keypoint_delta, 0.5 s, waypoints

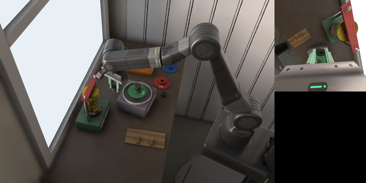R -69 982 892, 0 100 1, -82 0 57, 29. Camera 1250, 2 75 66, 100 -3 0

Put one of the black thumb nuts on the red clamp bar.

R364457453493500516505500483
